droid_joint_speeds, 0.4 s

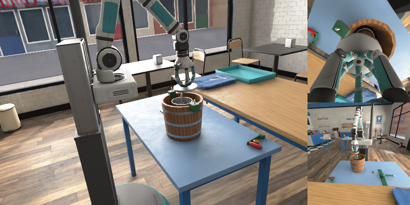R joints 0 6 133 -1 38 -86, 440 -2 1042, 4 -2 -100, 4 100 -1, 22, tips 0 -19 146, 18 -6 146, 12 16 146, -11 15 146, -19 -6 146. Torso joints 764. Base. Camera 38 -1109 1412, 18 91 -37, 97 -23 -10

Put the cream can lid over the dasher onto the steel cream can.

[-0.21, 0.15, 0.03, 0.00, -0.11, 0.09, 0.95, 0.000, 0.000, 0.000, 0.000, 0.000, 0.000, 0.000, 0.000, 0.000, 0.000, 0.000, 0.000, 0.000, 0.000, 0.000, 0.000, 0.000, 0.000, 0.000]
